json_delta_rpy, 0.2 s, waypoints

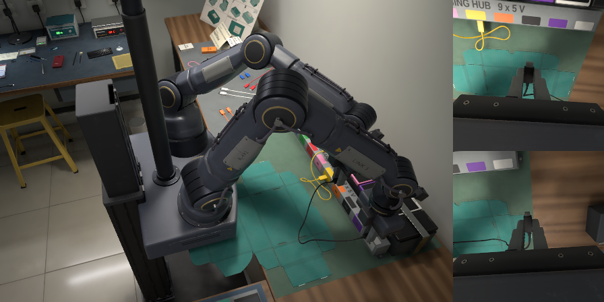R 427 -402 199, 0 0 -100, 1 -100 0, 12. L 448 -213 195, -1 0 -100, 0 -100 0, 15. Base. Camera -44 -774 998, 19 68 -71, 96 -28 -2

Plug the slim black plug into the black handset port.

{"right": {"position": {"x": 8.5, "y": 0.1, "z": -41.3}, "rotation": {"roll": -0.1, "pitch": -0.2, "yaw": 0.0}, "grip": 0.00}, "left": {"position": {"x": 8.5, "y": 0.1, "z": -63.1}, "rotation": {"roll": -0.3, "pitch": -0.3, "yaw": 0.0}, "grip": 0.00}, "base": {"forward": 0.0, "left": 0.3, "turn_left": 0.0}}
